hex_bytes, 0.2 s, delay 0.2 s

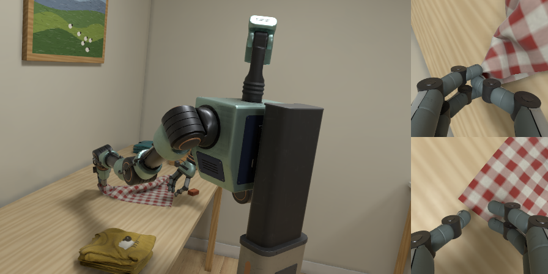R -68 583 1631, -41 90 -14, -64 -17 75, 20, tips 0 -19 146, 12 18 147, -12 18 146. L -396 583 1662, -16 70 70, 38 70 -61, 0, tips 0 -1 141, 12 -5 146, -12 3 142. Base. Camera 646, 2 19 98, 99 -12 0

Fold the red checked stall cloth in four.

84C7B084F822821805D65800800800800800800800800800800800800800800800FFF800800800800800800800800800800800800
